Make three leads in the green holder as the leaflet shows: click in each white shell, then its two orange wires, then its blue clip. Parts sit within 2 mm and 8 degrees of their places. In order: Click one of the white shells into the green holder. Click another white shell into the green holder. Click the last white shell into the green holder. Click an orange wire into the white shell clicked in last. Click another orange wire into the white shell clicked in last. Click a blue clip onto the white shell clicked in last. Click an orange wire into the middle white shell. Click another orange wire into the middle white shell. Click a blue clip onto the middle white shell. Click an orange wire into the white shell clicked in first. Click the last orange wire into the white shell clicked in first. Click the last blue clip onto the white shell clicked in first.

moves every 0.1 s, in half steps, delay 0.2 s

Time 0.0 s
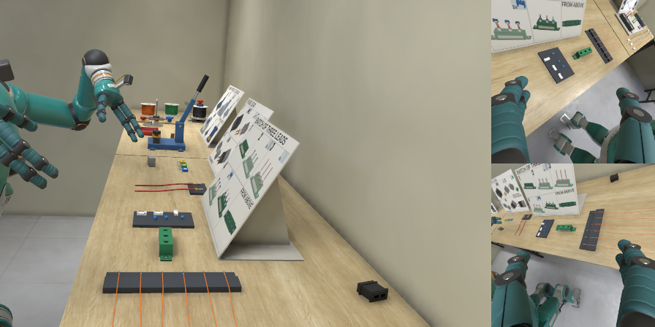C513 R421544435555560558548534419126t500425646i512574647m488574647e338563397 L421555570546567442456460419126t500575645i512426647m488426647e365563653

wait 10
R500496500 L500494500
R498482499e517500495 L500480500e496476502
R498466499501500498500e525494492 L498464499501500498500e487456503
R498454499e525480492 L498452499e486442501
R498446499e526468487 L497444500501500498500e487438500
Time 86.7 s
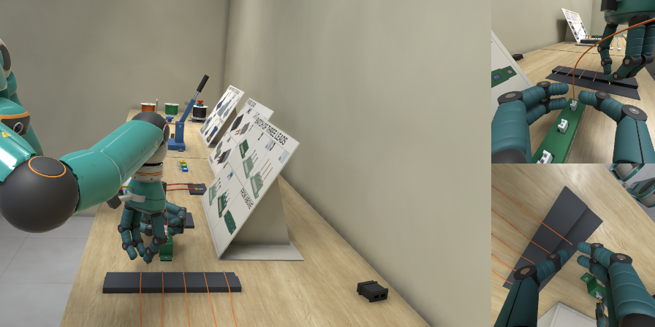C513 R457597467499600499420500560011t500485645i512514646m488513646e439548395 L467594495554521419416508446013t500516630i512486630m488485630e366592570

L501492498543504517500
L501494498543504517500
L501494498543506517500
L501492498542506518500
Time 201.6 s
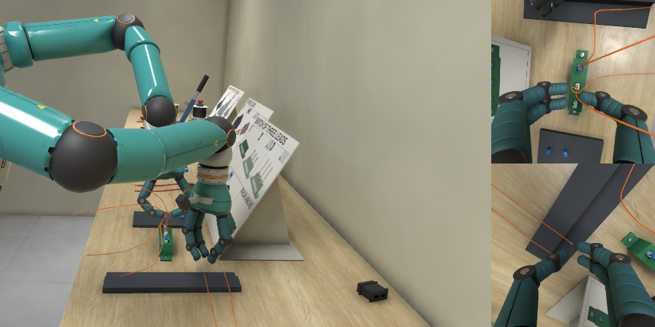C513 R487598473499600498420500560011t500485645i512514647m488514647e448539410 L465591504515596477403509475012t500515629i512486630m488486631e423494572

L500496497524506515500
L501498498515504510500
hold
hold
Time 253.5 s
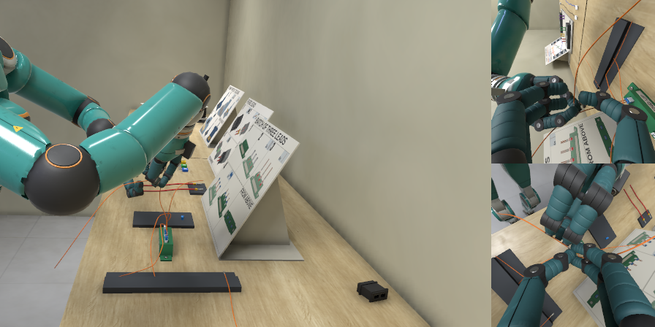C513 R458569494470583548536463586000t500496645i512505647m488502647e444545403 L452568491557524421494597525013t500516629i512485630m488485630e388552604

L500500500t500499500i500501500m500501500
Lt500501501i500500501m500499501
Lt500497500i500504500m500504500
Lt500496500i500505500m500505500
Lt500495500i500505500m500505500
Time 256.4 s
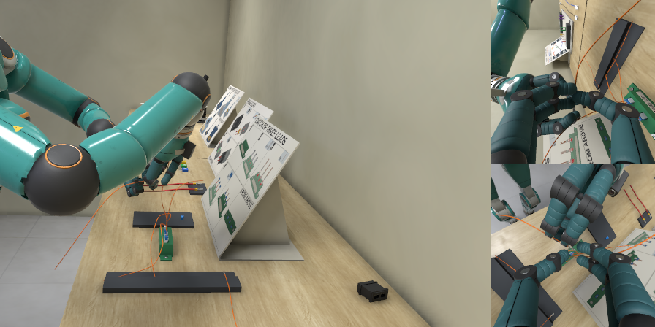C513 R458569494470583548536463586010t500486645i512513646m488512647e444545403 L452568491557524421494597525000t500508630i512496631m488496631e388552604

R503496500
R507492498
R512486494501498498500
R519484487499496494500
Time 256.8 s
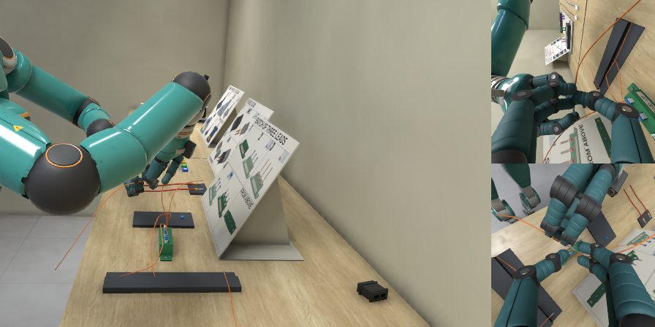C513 R458568493470583548536463586011t500485645i512514646m488513647e444545403 L452568491557524421494597525000t500508630i512496631m488496631e388553604

R521484468500488484500
R516492451500478474500 L502500501499500502500
R502514447498470468500 L504504508492498509500
R487540456498466465500 L507510516484494520500
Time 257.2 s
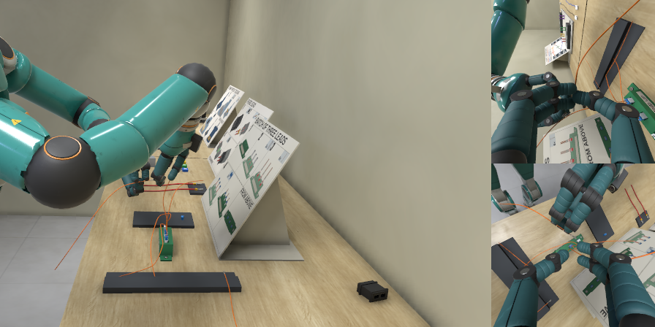C513 R463565489474585546527460588011t500485645i512514646m488513647e444542401 L452568491557524421494597525000t500508630i512496631m488496631e388553604

R469568472497464462500 L515522530468490536500
R453584488495464462500 L518530541455488549500
R452584502492464462500 L522532546450486555500
R462576515491462464500 L523532547449488559500
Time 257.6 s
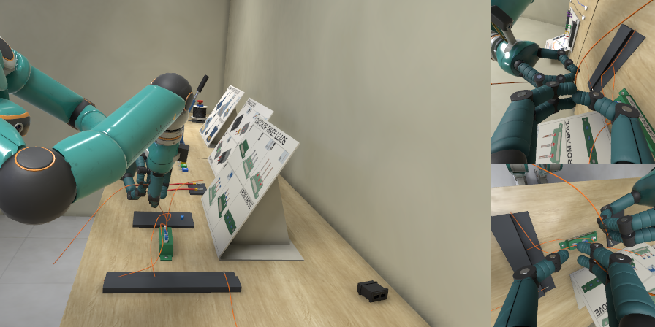C513 R460573481485590541497458591011t500485645i512514646m488513647e440545392 L454570494556522420478597511000t500508630i512496631m488496631e384554605

R475562531491462467500 L525534549449488559500
R483550543488462467500 L523534547449490559500
R490544551485462467500 L518536538448492561500
R494540552485462470500 L513536529449492559500
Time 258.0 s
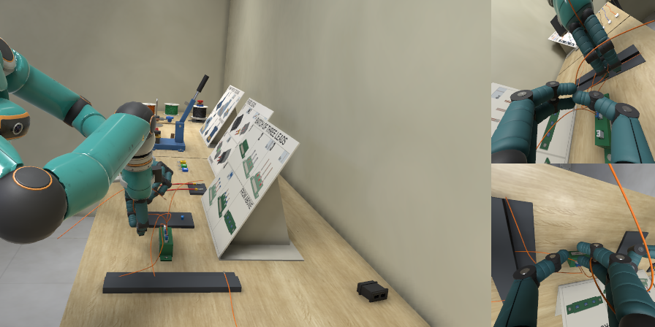C513 R452590483499594534462468587011t500485645i512514646m488513647e437551392 L459577504556515418441576474000t500508630i512496631m488496631e380553608

R494538549484464472500 L506540515452494559500e516496493
R492532545485468475500 L503538505456496554500e516504487
R494522533489476481500 L500528500467496540500e514504489
R496514520493486489500 L500516500480498525500e511502493
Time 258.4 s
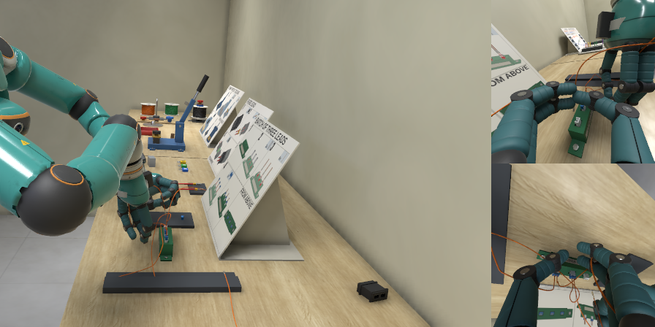C513 R450600495514596525431492572011t500485645i512514646m488512646e440553404 L462586511555507417418521448000t500508630i512496631m488496631e384548609

Rm500503501 L498508499490500512500
R497502503500498500500m500504501
Rm500505501
hold
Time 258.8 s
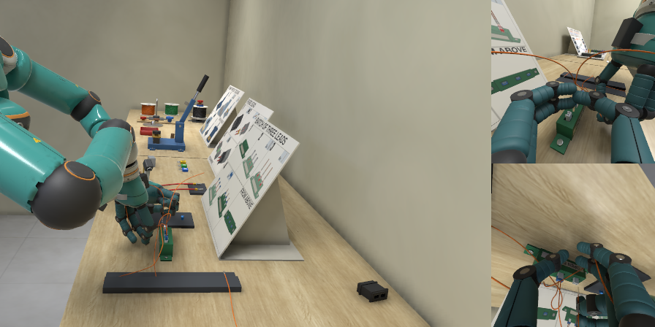C513 R450602499519596522424500565010t500485645i512514646m488510646e442553411 L462589511555505417416500445000t500508630i512496631m488496631e387548607

Rm500506502
R500500500m500506502 L500500500
Rm500506502 L504500501498500499500
Rm500506502 L509502502498500496500
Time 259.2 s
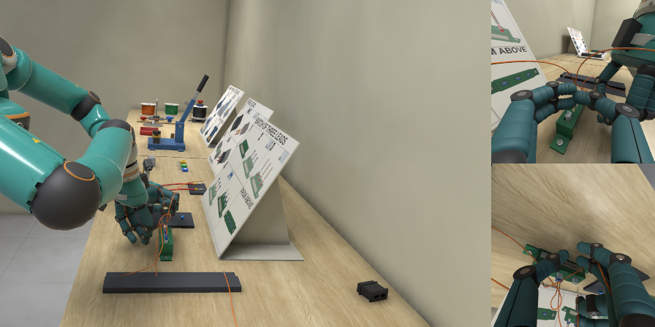C513 R450602499519596522424499565010t500485645i512514646m488511646e442553411 L462589511555505417416500445000t500508630i512496631m488496631e387548607

L512504502498500493500
L507506501495500493500
L503506500497500495500
hold
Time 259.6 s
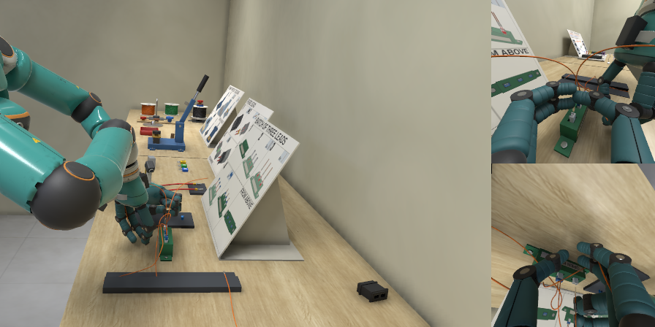C513 R450602499518596522424499565011t500485645i512514646m488514647e442553411 L464589511555502416416502445000t500508630i512496631m488496631e388549606

hold
hold
hold
L500500503499500502500
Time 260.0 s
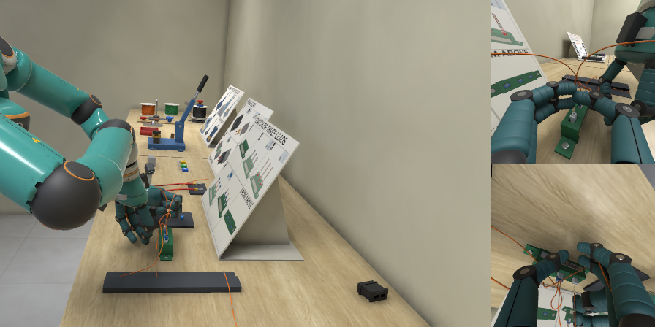C513 R450602499519596522424499565011t500485645i512514646m488514647e442553411 L464590511555500416416503445000t500508630i512496631m488496631e388551605

hold
L500500503
Rm500503500
hold
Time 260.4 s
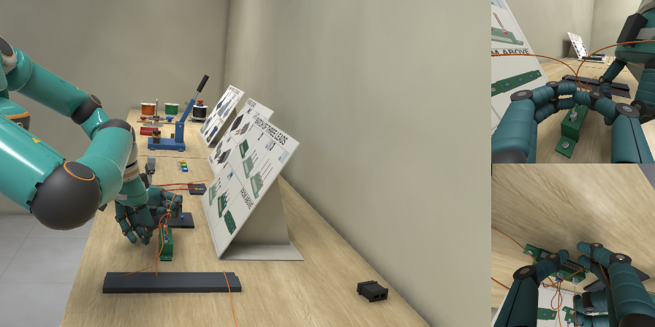C513 R450602499519596522424499565012t500485645i512514646m488514647e442553411 L464590511555500416416502445000t500508630i512496631m488496631e388550605

hold
hold
Rm500502501 L501502498
L501504498
L501506498501500498500
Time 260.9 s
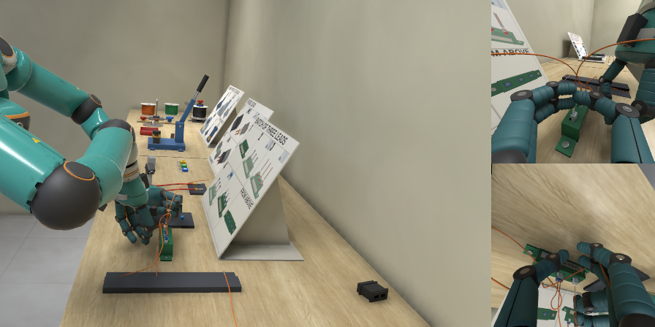C513 R450602499519596522424499565012t500485645i512514646m488514646e442553411 L464590512555500416416502445000t500508630i512496631m488496631e388550605

L498506499
Rm500502501 L498508499
L500508500
L500508500
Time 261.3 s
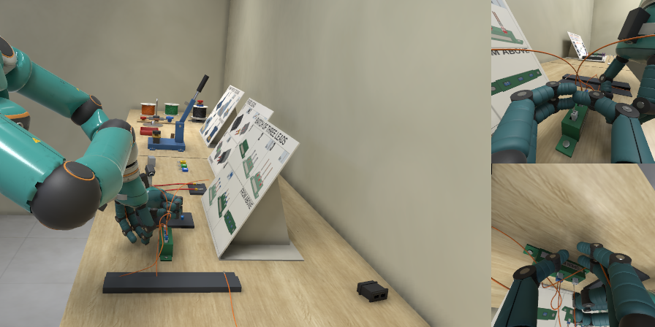C513 R450602499519596522424499565011t500485645i512514646m488514647e442553411 L464591511555500416417503445000t500508630i512496631m488496631e388551605

hold
Rm500501500
hold
hold
L500502500
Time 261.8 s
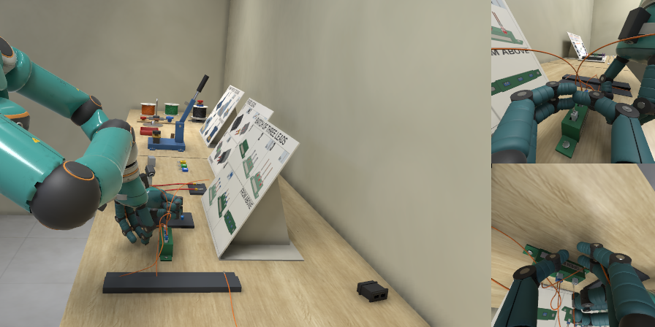C513 R449602499518596522424499565011t500485645i512514646m488514647e442553411 L465591511555499416416503445000t500508630i512496631m488496631e388551604

L500494500500500500500
L500494500498500499500
hold
hold
hold
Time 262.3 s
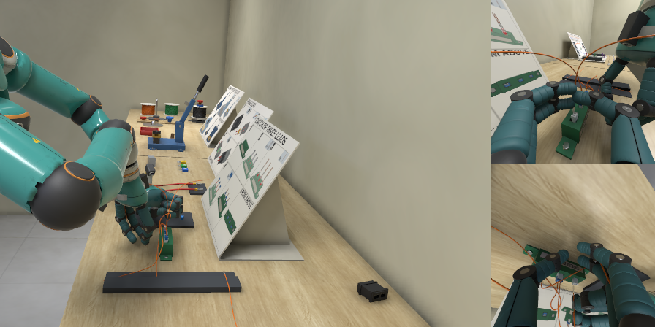C513 R450602499518596522424499565011t500485645i512514646m488513646e442553411 L465590511555499416417503445000t500508630i512496631m488496631e388551605

hold
Rm500501501 L500500500499500504500
L498498499497500507500
L497498500498500506500
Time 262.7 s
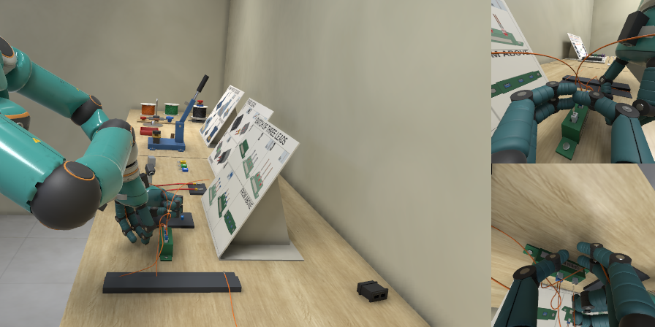C513 R450602499519596522424499565011t500485645i512514646m488513646e442553411 L465590511555499416417503445000t500508630i512496631m488496631e388551605

hold
hold
hold
Rm500502500
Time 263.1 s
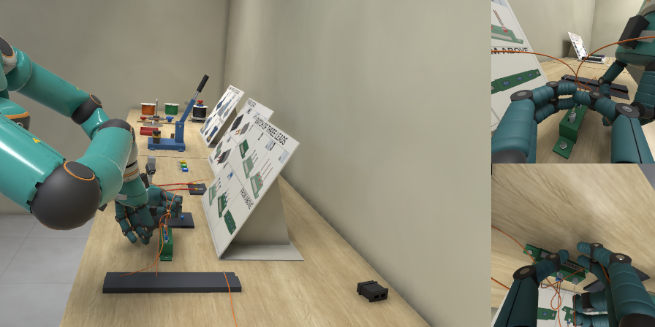C513 R450602499519596522424499565011t500485645i512514646m488513647e442553411 L464590511555500416416499445000t500508630i512496631m488496631e388550605

hold
L500502500
L503504500
L500506500
L500508500
L500508500
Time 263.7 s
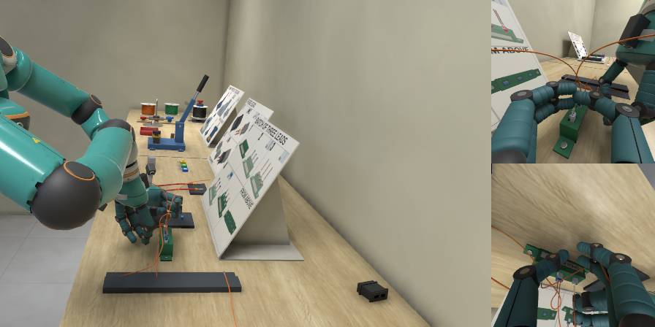C513 R450602499519596522424499565011t500485645i512514646m488513647e442553411 L464590511555500416416499445000t500508630i512496631m488496631e388551605

L500506500
L500506500
hold
Rm500502501
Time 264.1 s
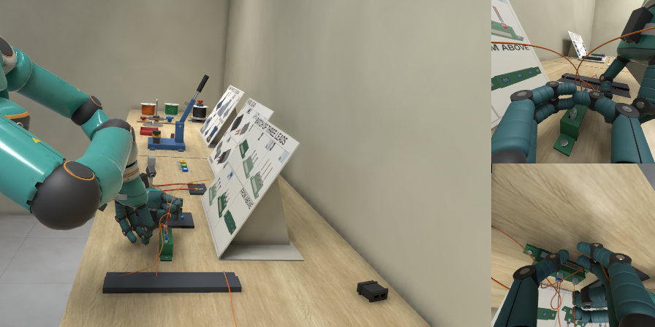C513 R450602499519596522424499565011t500485645i512514646m488513647e442553411 L464591511555500416416499445000t500507629i512496631m488496631e388551604

hold
hold
L500504500
Rm500501500 L500508500
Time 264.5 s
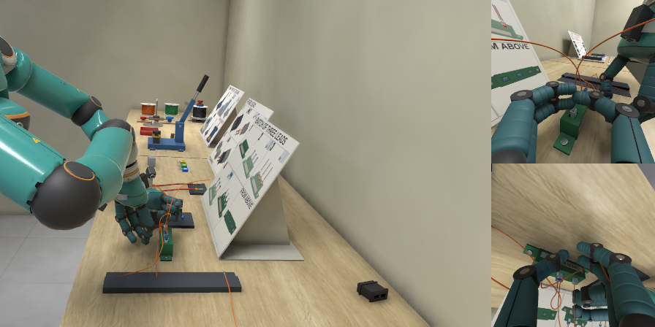C513 R450602499519596522424499565011t500485645i512514646m488514647e442553411 L464592511555500416416499445000t500507629i512496631m488496631e388551604

L498512499
L498514499
L500514500
L500510500
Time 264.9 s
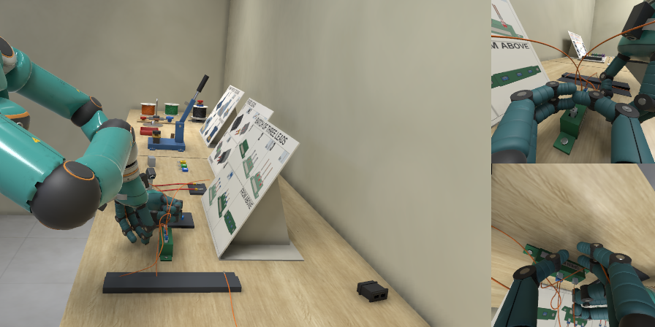C513 R450602499519596522424499565011t500485645i512514646m488514647e442553411 L464592511555499416416500445000t500507629i512496631m488496631e388552604

L500506500500498503500
L500504500
hold
hold
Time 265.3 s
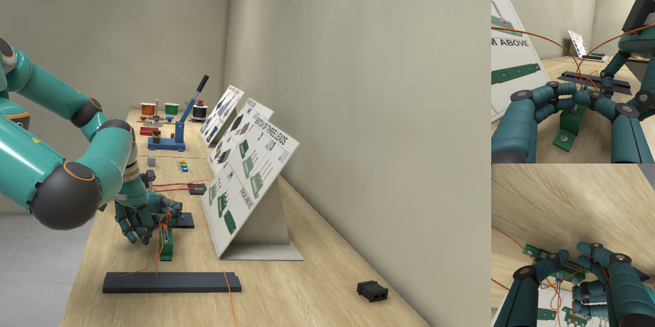C513 R449602499518596522424499565011t500485645i512514646m488514647e442553411 L464594511555500417417499445000t500507629i512496631m488496631e388553604

R500494497
R502486491496498502500m500501500 Lt500499499i500501499m500501499
R509474482493498505500 Lt500504500i500495500m500495500
R521468474492498507500 Lt500507501i500490500m500491500
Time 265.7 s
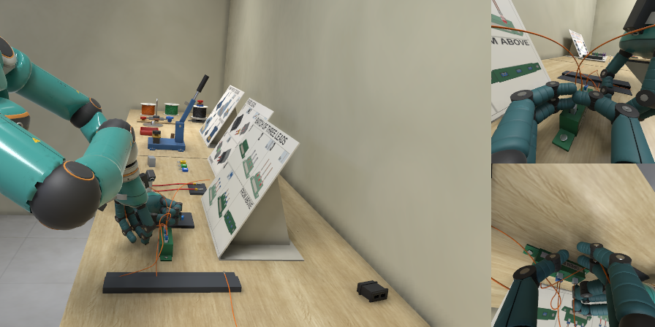C513 R449602498518596522424499565011t500485645i512514646m488514647e442553411 L464594511556500417417499444000t500507629i512496631m488496631e388553604

R545470467491498508500 L500502500506500502500t500508501i500489500m500490500
R570474461489498507500m500499500 L500498500513502503500t500505500i500493500m500491500
R587480460489498507500 L502494501523502506500
R591486461490498510500 L500494500532502511500m500498500
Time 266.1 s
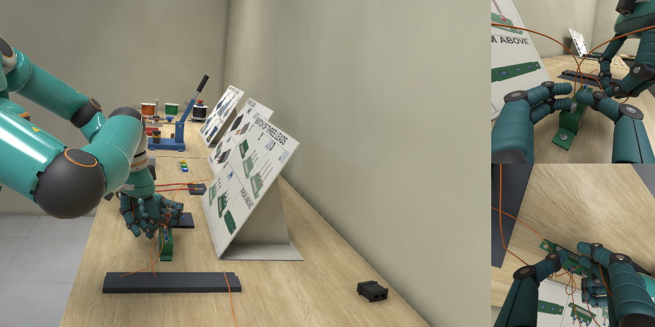C513 R455596493514598517423500564012t500485645i512514646m488514647e444547408 L464594511556502417417499444007t500513630i512489631m488489630e388552604

R590496462490498510500 L500492500540502514500m500501500
R598504461489500504500m500487497 L502492501544502515500
R606514465490504502500t500501500i500499500m500477495 L504494501544504515500
R610518466490508500500t500505499i500496499m500461495 L506496499543506517500
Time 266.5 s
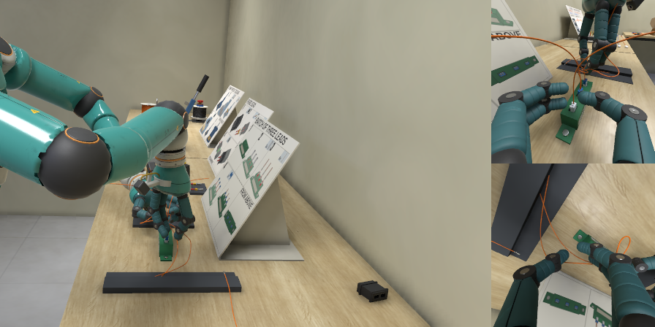C513 R469593486506599510421499561020t500485645i512514646m488532650e447540408 L464594511554520418416504446013t500515629i512486631m488485630e389544607

R612518467490512497500t500508497i500494498m500445496 L507496501543506517500
R609512470491516495500m500433500 L507496501543506517500
R504504501500500500500t500504498m500424505 L507504501497500500500
R449516518502490510500m500466494
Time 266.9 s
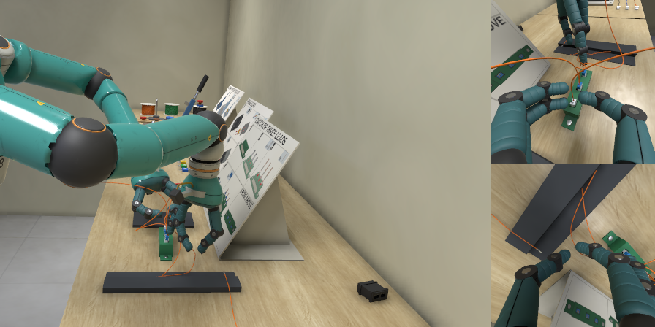C513 R483597478496600502415496552043t500489644i512511646m488587639e448538413 L463592511546555430413513452012t500515629i512486631m488486630e397529607

Ri500499500m500490498
R502494501t500501500i500498500m500495500
Ri500499500m500497500
Rt500492503i500506502m500503502
